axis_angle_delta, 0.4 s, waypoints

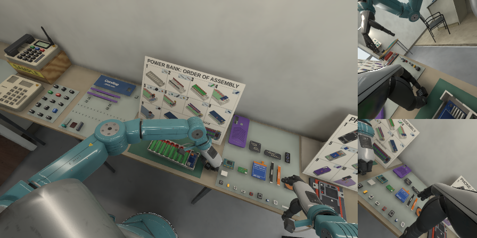R 400 -430 1007, 0 0 -100, 100 0 0, 96, tips 15 -12 123, 21 106 124, 4 106 125. L 463 -176 877, 0 -1 -100, 29 96 -1, 13, tips 15 -28 124, 15 -68 125, 7 -44 75. Base. Camera 202 -95 1620, 50 13 -86, 33 -94 5

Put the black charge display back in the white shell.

right thumb: 0.0 0.0 0.0
left position: 0.0 0.0 0.0; gripper: 0.0; thumb: 0.0 -0.7 -0.1; index: 0.0 0.4 0.0; middle: 0.0 0.0 -0.1
base: 0.0 0.0 0.0
